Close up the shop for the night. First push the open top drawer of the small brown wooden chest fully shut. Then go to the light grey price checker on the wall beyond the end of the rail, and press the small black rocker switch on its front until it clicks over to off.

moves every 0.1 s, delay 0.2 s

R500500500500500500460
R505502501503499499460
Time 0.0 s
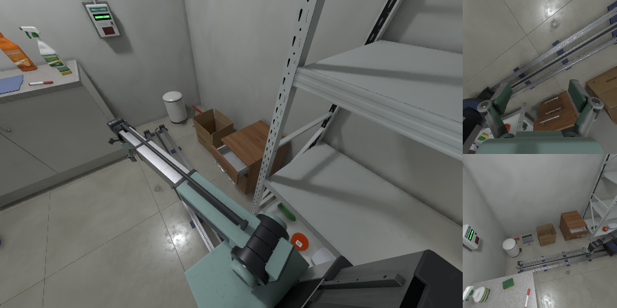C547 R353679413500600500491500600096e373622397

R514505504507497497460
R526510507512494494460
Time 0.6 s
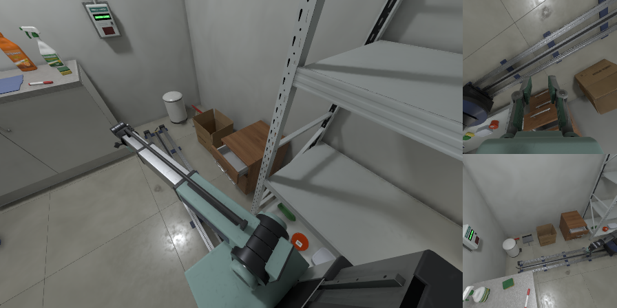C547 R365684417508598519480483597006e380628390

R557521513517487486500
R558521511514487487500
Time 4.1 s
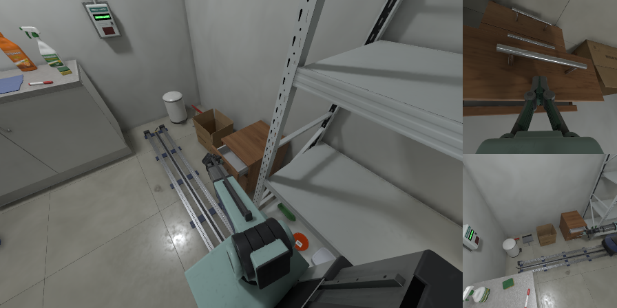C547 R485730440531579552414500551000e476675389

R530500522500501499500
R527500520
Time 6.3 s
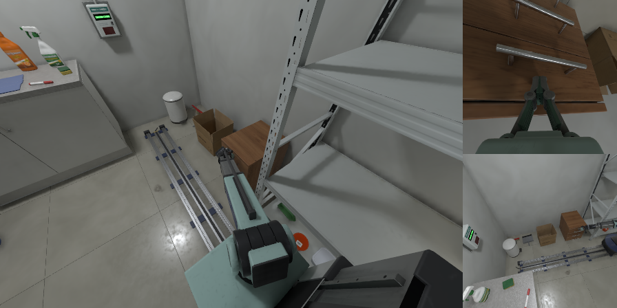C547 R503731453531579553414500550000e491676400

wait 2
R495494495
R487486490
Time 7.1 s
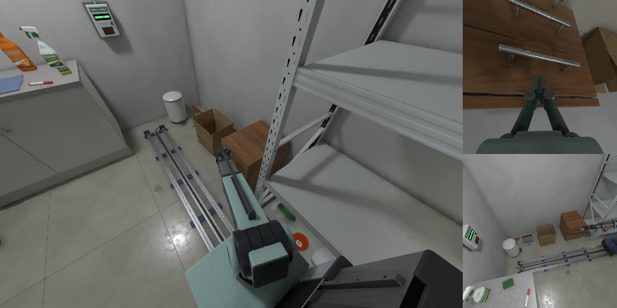C547 R498725449531579553414500551000e485670395

R463450487501493500500
R464447490501493500500
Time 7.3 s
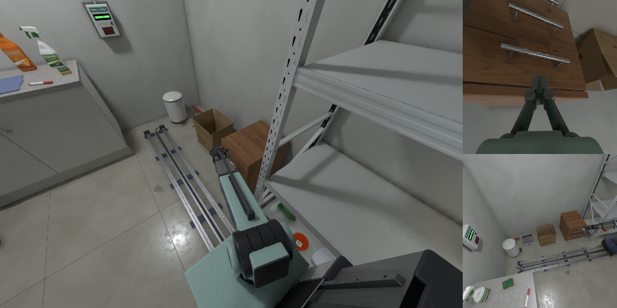C547 R492717446530579554413500549000e481663391

R465446493501492499500
R466445495501491499500
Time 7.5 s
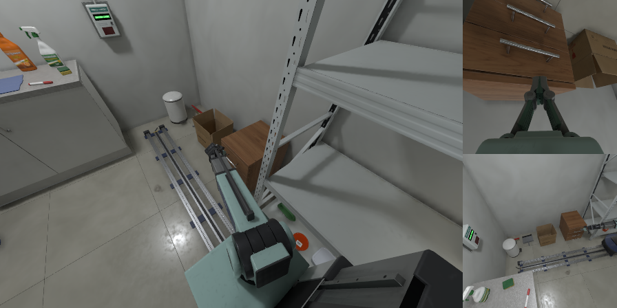C547 R485708443528578556411500545000e477655388

R467444498502490499500
R467444500502489500500
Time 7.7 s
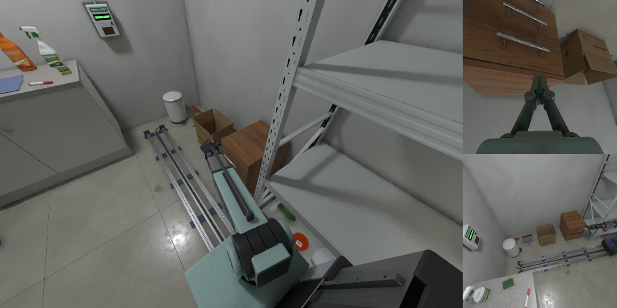C547 R479698442525578557409500541000e473647386

R467443502502488500500
R468443503502488500500
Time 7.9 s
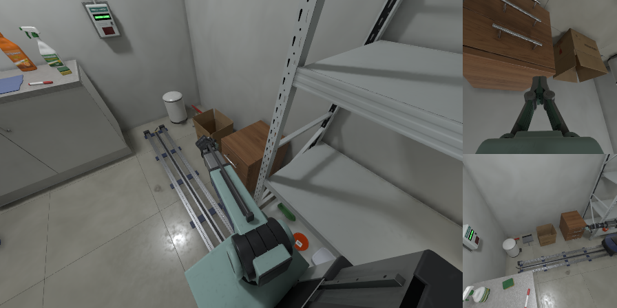C547 R473688441522577560406500535000e470638385

R469443504502488499500
R469443505502488499500
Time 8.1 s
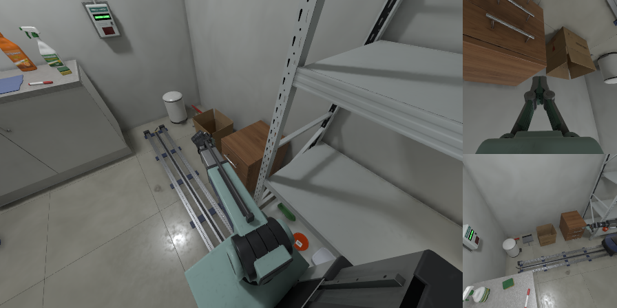C547 R466677442518577562404500528000e467630384

R469443506502487500500
R470442507502487500500
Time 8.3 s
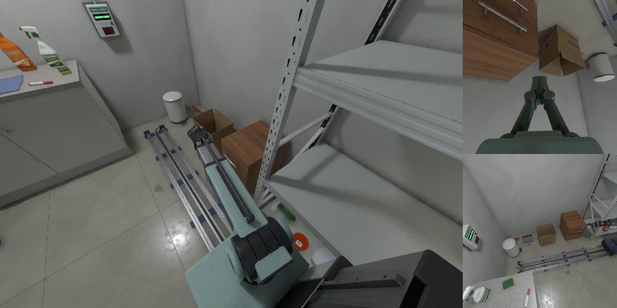C547 R461667442513576564402500520000e464622384

R470442508502487500500
R470442509503487500500
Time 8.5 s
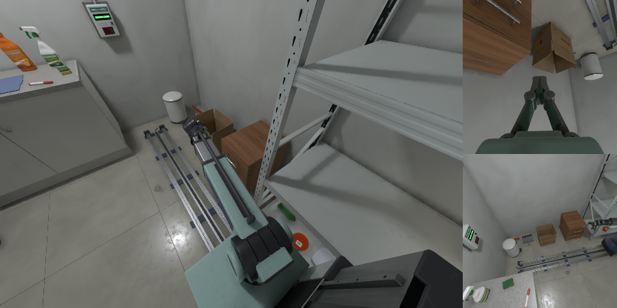C547 R455656443508575565401500512000e462613384

R471442510503486500500
R472442510503486500500
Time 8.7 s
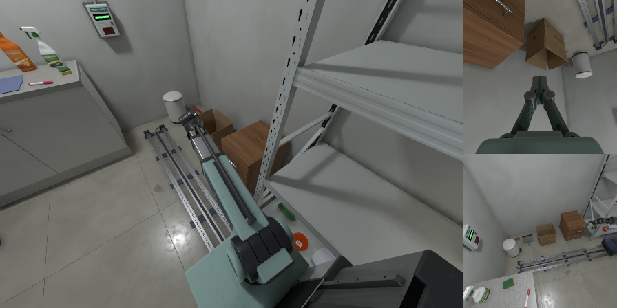C547 R450646445503574567400500504000e460605385

R472442510502486500500
R471442511502487501500
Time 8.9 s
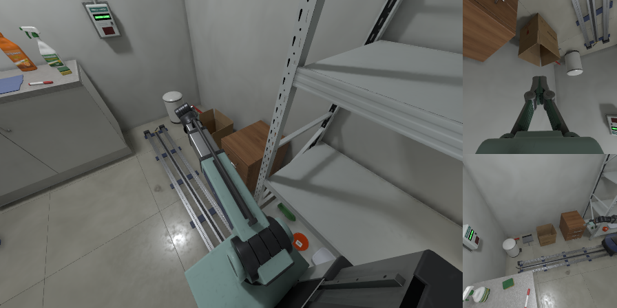C547 R445635446497573568400500496000e458596387

R472442511502487501500
R472441512502487501500
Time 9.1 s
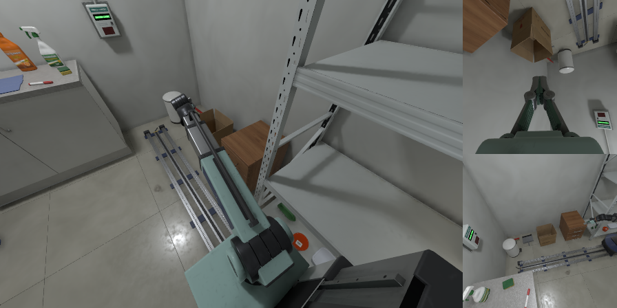C547 R440625448491573568401500487000e456588389

R472441512502487501500
R472442512502487500500
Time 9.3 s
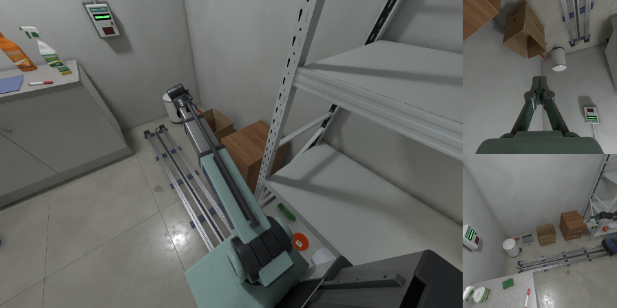C547 R434614450486572568402500479000e454579391

R473442512503488501500
R473442513502488501500
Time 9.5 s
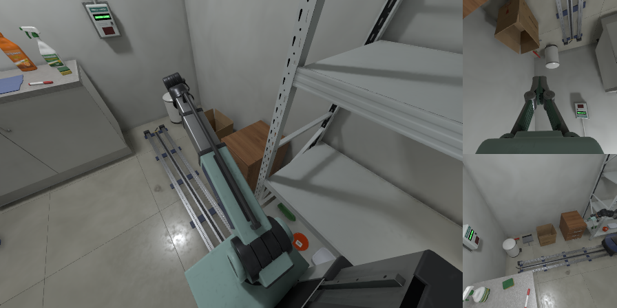C547 R429603452480571567404500472000e452570394

R474441513502488501500
R473442514502489501500
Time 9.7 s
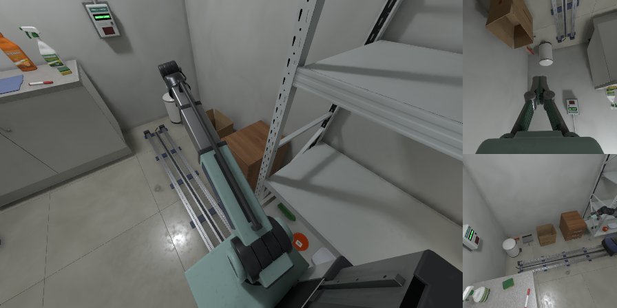C547 R424593454475570567407500464000e450561397

R474442514502490501500
R474441514502490501500
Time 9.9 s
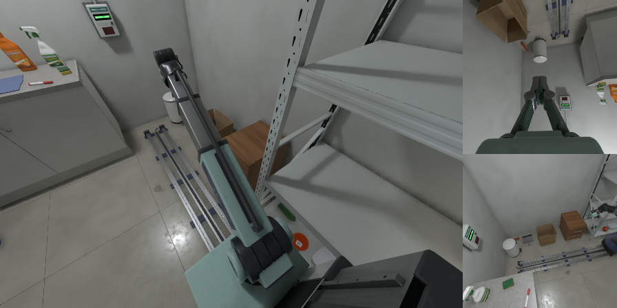C547 R420582457469569565409500457000e448551401

R474441514501491501500
R475443514501492501500
